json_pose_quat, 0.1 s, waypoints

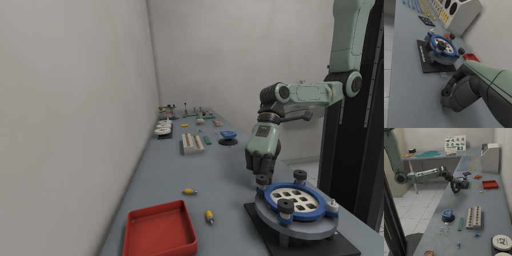R 530 30 19, 0 0 -100, 93 37 0, 11, tips 19 34 149, 21 75 150, 8 54 76, -14 52 68. Camera 929 355 317, -44 -86 -25, -88 48 -8
{"arm": {"position": [0.530, 0.030, 0.019], "rotation": [0.000, 0.562, 0.827, 0.000], "gripper": 0.011, "thumb": [0.019, 0.034, 0.149], "index": [0.021, 0.075, 0.150], "middle": [0.008, 0.054, 0.076], "ring": [-0.014, 0.052, 0.068]}}

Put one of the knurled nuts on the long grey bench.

{"arm": {"position": [0.529, 0.030, 0.020], "rotation": [0.001, 0.562, 0.827, 0.000], "gripper": 0.013, "thumb": [0.019, 0.032, 0.149], "index": [0.021, 0.076, 0.150], "ring": [-0.014, 0.051, 0.068]}}
